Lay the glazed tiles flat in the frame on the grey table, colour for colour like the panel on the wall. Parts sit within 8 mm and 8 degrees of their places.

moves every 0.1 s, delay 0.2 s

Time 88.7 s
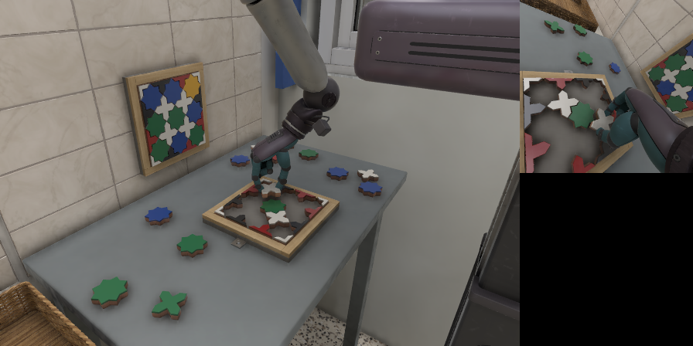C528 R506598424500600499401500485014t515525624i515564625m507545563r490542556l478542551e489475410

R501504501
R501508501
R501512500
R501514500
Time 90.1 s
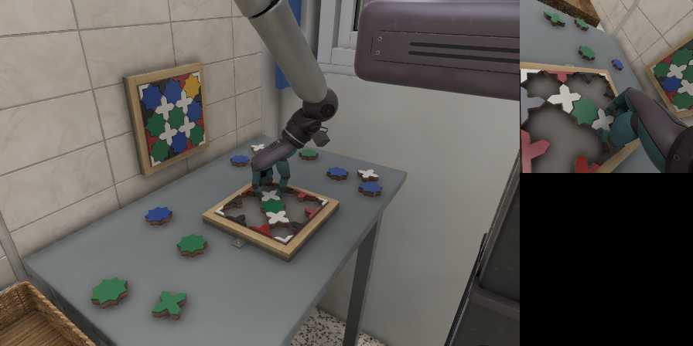C528 R506604424500600500401500485014t515525624i515564625m507545563r490543556l478542551e490480411

Rt500495500i500505500
Rt500490500i500512500m500499505r500499504l501498502
Rt500492500m500498507l500499503
Rt500498500i500506500m500498507r500499507l501498505
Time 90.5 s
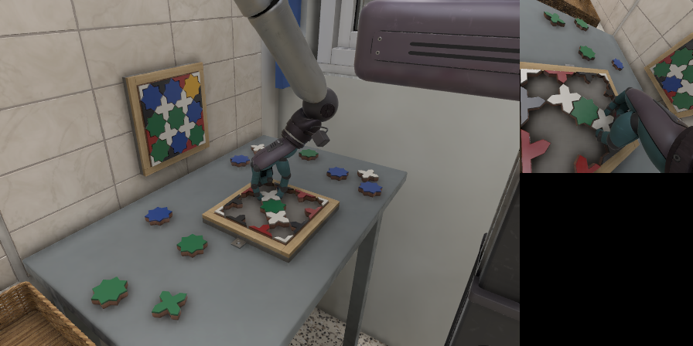C528 R506604424500600500401500485021t515521624i515569625m507545563r490542556l478542551e490480411

Ri500501500m500500506l500499503
Ri500499500r500500504
R501497500m499501503l500500502
R501487500r500500502
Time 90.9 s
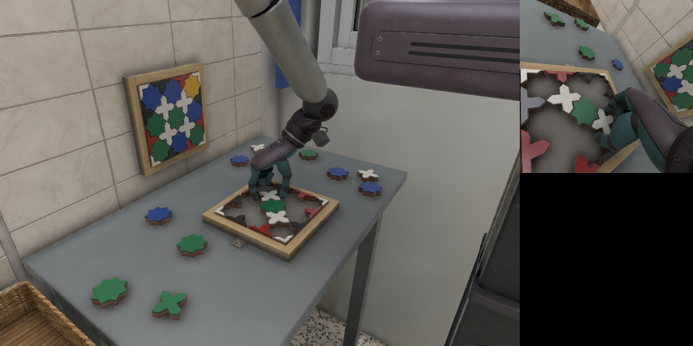C528 R506604424500600500401500485028t515517624i515577625m507543572r490540564l478540556e490480411

R502475500500501500500m500500501
R509473503500506500500l500500502
R518477507500513500500
R528486512500519500500
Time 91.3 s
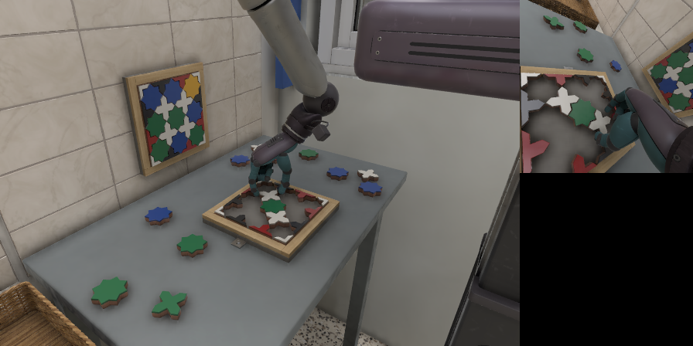C528 R507600424500600500401500485028t515517624i515576625m506543574r490540566l478540558e490477411

R535492516500523500500e514502523
R540497518500525500500
R542499518500525500500
R542500518500526500500
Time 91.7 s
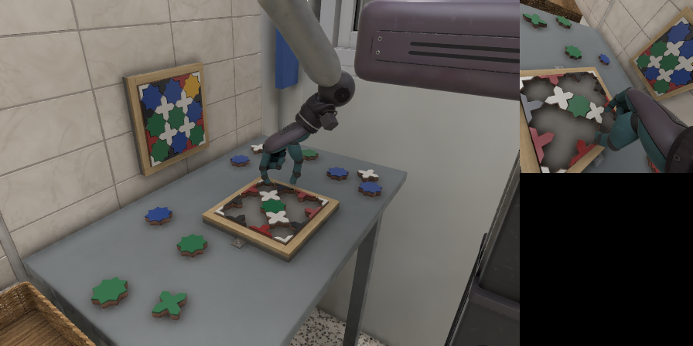C528 R515595428500600500400500505028t515517624i515576625m506543574r490540566l478540559e492473415

R542500519500526500500
R542500518500526500500
R542500518500525500500
R542499518500525500500
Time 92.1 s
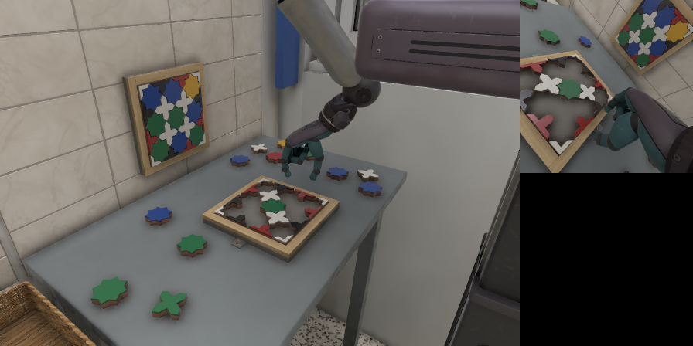C528 R527595434500600500405500532028t515517624i515576625m506543574r490540566l478540559e499476425

R541499518500525500500e525505524
R542499518500526499500
R542500518500526499500
R542500518500526499500
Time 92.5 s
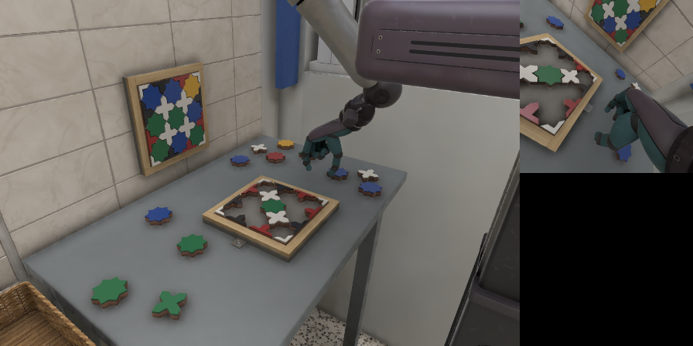C528 R540595440499600499418500557028t515517624i515576625m506543574r490540566l478540559e508478434

R542500518500526500500
R542500518501525500500
R541500518501525500500
R541500518500526500500
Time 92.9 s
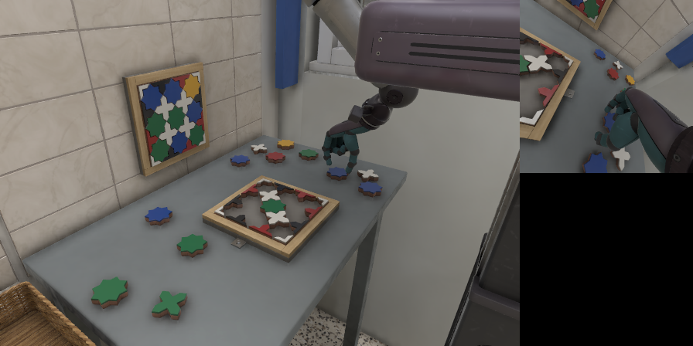C528 R553595446500600499437500578028t515517624i515576625m506543574r490540566l478540559e516478441

R541501518500526500500e526499514
R540506518500526499500e526500513
R537513516500525499500e523505511
R529519512500523499500
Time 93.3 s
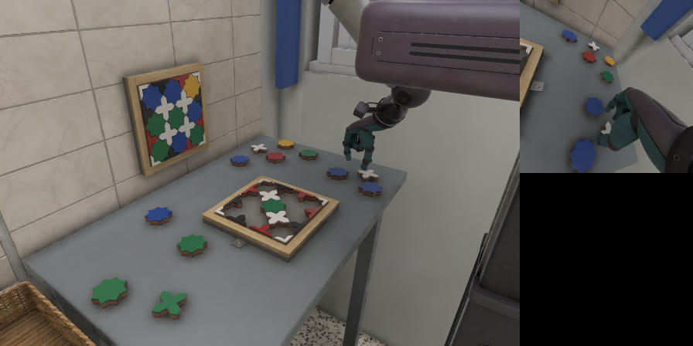C528 R565595453499600500461500592028t515517624i515576625m506543574r490540566l478540559e525478447

R520522507500520500500
R512517503
R505510501501507500500
hold
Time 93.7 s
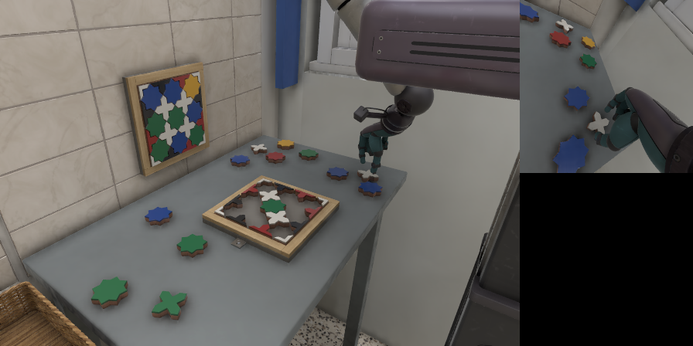C528 R574601457500600499484500599028t515517624i515576625m506543574r490540566l478540559e532480450

hold
hold
hold
hold
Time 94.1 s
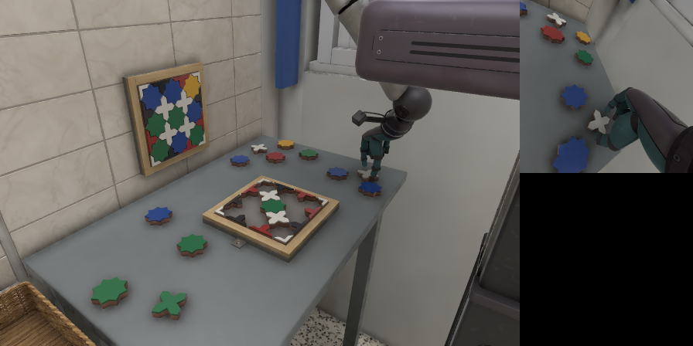C528 R575603457500600500488500599028t515517624i515576625m506543574r490540566l478540559e533482451

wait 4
R500507498500501500500t500505500i500495500
R500514498
R500515498i500495500
Rt500504500i500495500
Ri500495500
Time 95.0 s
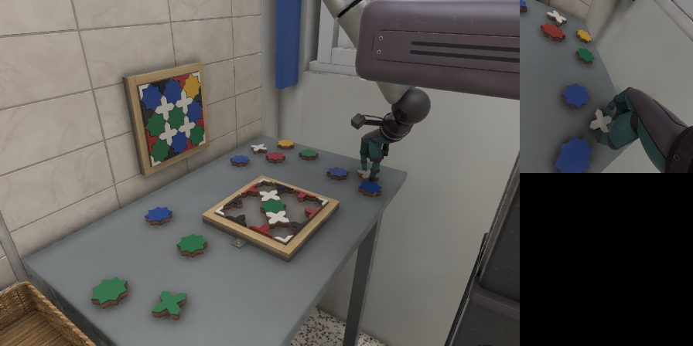C528 R574605457500600500488500599022t515521624i515572625m506543574r490540566l478540559e534483451

Rt500504500i500494500
Rt500504500i500494500
Rt500501500i500499500
Rt500504499i500495498
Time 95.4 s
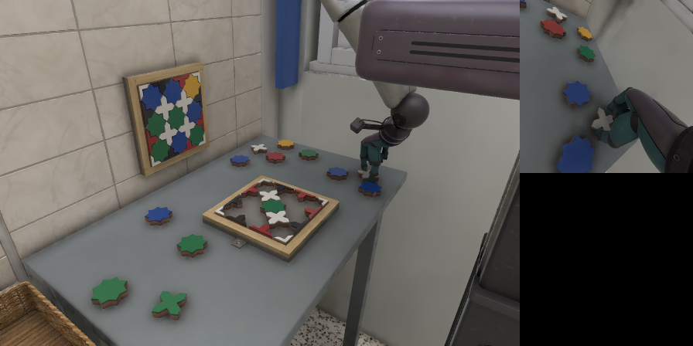C528 R574607457500600500488500599016t515524624i515567626m507543574r490540566l478540559e534486451

R501498499t500509498i501491497m500500497r500500497l501500498
R501489499t501513497i502487496
R499478498m500500497r500500497l501501497
R491468493t501508499i501493499m500500497r500500497
R480465485t501506499i501495499m500500497l500500498
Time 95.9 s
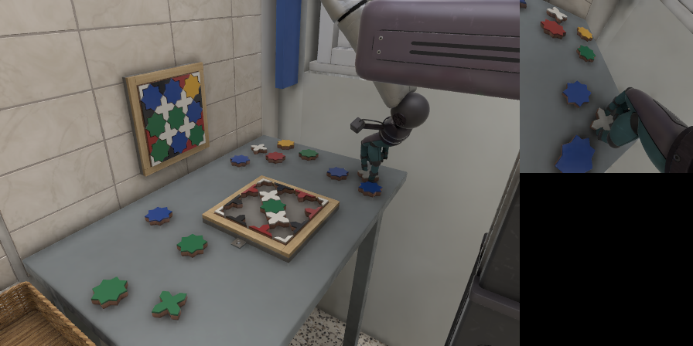C528 R575606457500600500488500599014t515525624i515565625m507543572r490540564l479540558e534485451

R465472474500499500500i501494499m500500497r500500497l500500498e468475486
R453483465m500500497r500500497l500500498e460484480
R446492459m500500497l500501498e456493475
R443497457500499500500
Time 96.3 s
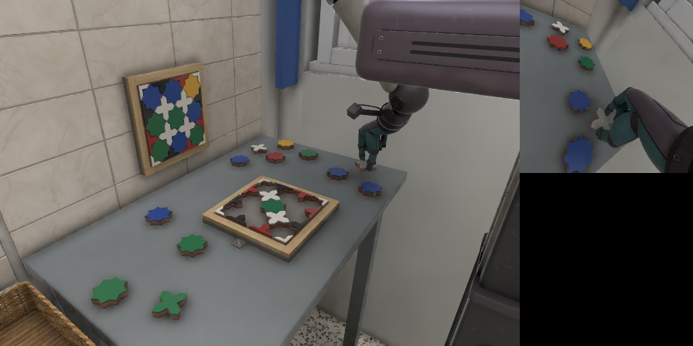C528 R570597453500600500489500599014t515525624i515566625m507544568r490540561l479540555e529476449

R443498456i501493498m500501499r499501499
R442499456500498500500m500501499
R442500456t500508498i501491498m500501499r500501499l500500499
R442500456t500506499i500494499r500501499
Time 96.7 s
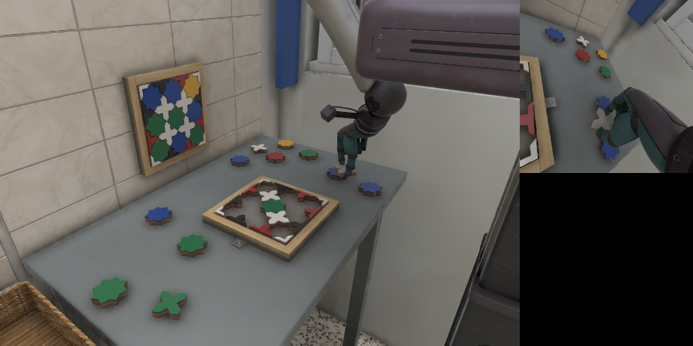C528 R552595441500600500487500599014t515525624i515566625m507544566r490541558l479541553e515474441

R442500455499499500500t500508498i500493498
R444500456t500509498i501491498m500500499r500501499
R451506462499499501500t501510498i502489497l500501499
R461511470t500506499i501494499
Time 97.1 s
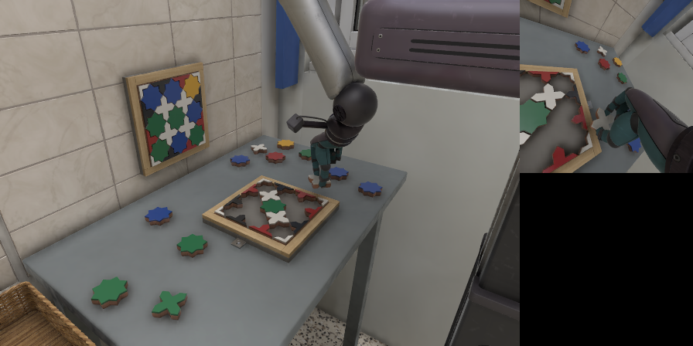C528 R534595427500600500486500599015t515525624i515565625m507545565r490542557l478541552e503472430

R475511480t501507498i501493498
R488507489500499500500t501506499i501494499l501499500
R496503496m500500501r500500501l501499501
Rt500506499
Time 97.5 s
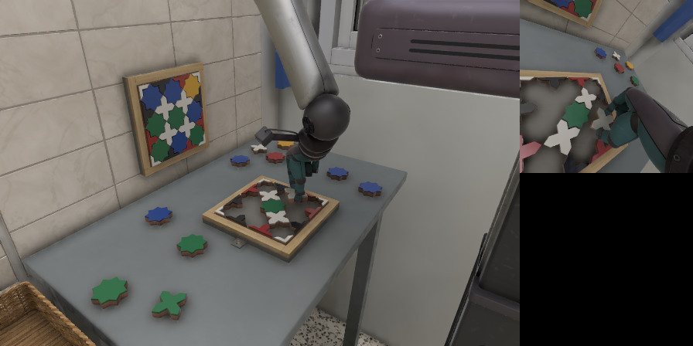C528 R521597416500600500485500599015t515525624i515565625m507545564r490542557l478542551e496472421

hold
hold
hold
hold
